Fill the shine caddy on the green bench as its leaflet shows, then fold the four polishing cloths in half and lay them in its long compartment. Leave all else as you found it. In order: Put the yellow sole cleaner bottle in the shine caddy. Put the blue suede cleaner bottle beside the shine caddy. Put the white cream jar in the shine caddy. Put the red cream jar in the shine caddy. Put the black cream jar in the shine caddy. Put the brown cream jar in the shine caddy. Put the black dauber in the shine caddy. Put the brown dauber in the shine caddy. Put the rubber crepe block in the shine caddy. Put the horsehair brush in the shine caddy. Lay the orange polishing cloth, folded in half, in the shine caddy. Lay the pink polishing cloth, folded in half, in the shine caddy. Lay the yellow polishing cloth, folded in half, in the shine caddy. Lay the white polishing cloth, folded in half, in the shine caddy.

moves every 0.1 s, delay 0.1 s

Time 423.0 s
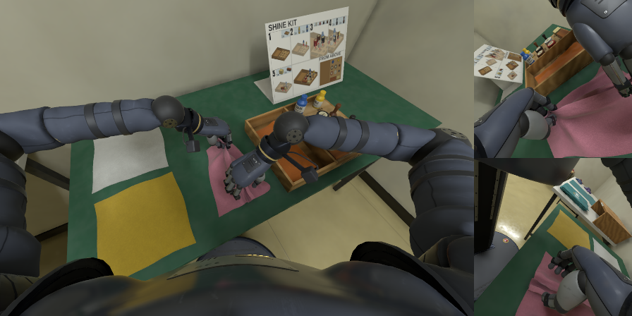C557 R506616296499600500411499455042t513518624i523576626m503574626r487574621l472577609e605574300 L486615334503600502411504455000t515445618i523439626m502445625r487449622l472448610e387559296 E497557

R502499500 L500497500
R502499500
Rt501501501i499499500 L500499500
Rm501500499
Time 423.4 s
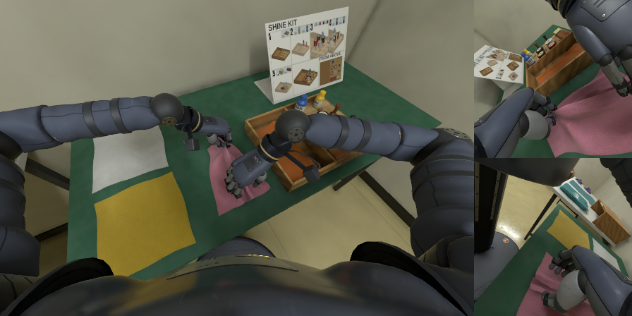C557 R506616296499600500411499455041t514518624i522575626m503574626r487574621l472577609e605574300 L486614334503600502411504455000t515445618i523439626m502445625r487449622l472448610e387558296 E497557

Rt501501500
hold
R500500501t500498500i500502500m500502500r500502500l500502500
R498501505t500498500 L500498500
R495502509 L500494500
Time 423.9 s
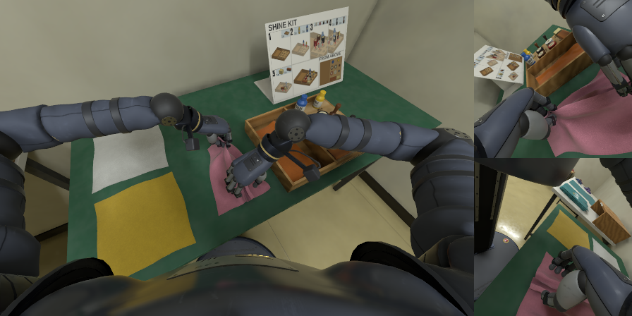C557 R506616297499600500411499455042t515519624i521575626m504575625r487575621l472578609e605574300 L486614334503600502411504455000t515445618i523439626m502445625r487449622l472448610e387558296 E497557

R493503511 L500493500
R493504511 L499494500
R494505510 L500494500
R495505508 L500494500
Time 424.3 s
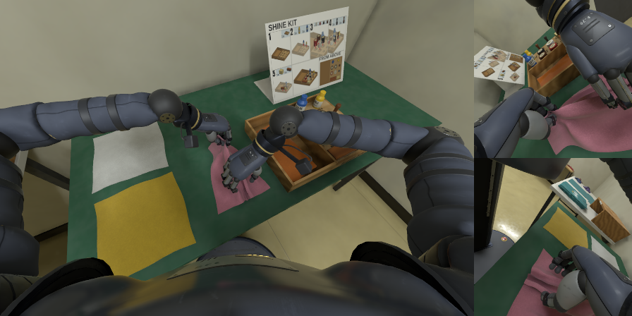C557 R503618302499600500411499455043t515518624i521576626m504576625r487576621l472579609e601575303 L486611334503600502411504455000t515445618i523439626m502445625r487449622l472448610e387557296 E497557

R497506506 L500496500
R498507503 L500498500
R499508502
R500509501
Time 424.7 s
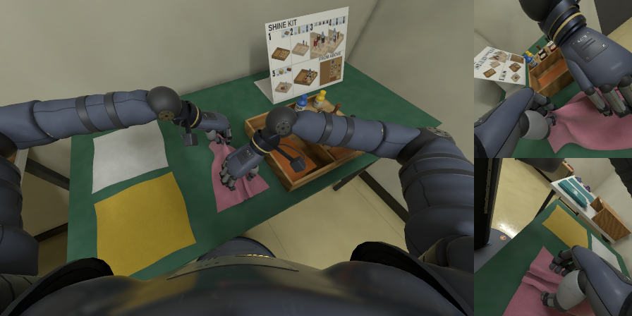C557 R502621304499600499411499455043t515518624i521576626m504576625r487576621l472579609e600576303 L486610334503600502411504455000t515445618i523439626m502445625r487449622l472448610e387556296 E497557

R500510500 L500499500
R500512499
R500513500
R500514500
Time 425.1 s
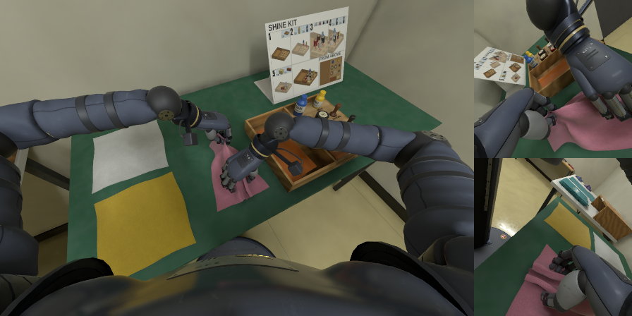C557 R502625304499600499411499455043t515518624i521576626m504576625r487576621l472579609e600578302 L486610334503600502411504455000t515445618i523439626m502445625r487449622l472448610e387556296 E497557

R500510500
hold
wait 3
Rt500502500i500498500m500498500r501498500l500498500
Rt501508499i500496499r501494500l500494500
